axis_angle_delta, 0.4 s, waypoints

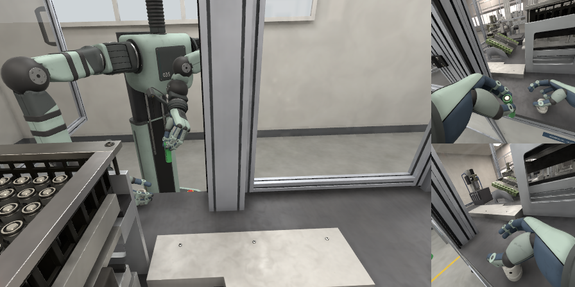R 428 -352 51, 45 80 -40, 87 -49 0, 44, tips 12 11 105, 20 68 105, 5 68 105, -8 34 55. L 401 -250 143, -2 -61 -79, -100 7 -3, 11, tips 12 -24 105, 20 -47 105, 5 -49 106, -8 -37 47. Camera 916 -582 444, -62 64 -45, 73 68 -2

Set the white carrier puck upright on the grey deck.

right position: -0.1 0.5 -2.5; rotation: 0.45 0.09 0.89 0.1; gripper: 4.5; thumb: 0.0 0.0 0.0; middle: 0.0 0.0 0.0; ring: 0.0 0.0 0.0
left position: 0.0 0.0 0.0; gripper: 0.0; thumb: 0.0 -1.1 -0.3; index: -0.1 0.4 -0.1; middle: 0.0 0.6 -0.2; ring: 0.0 0.0 0.0
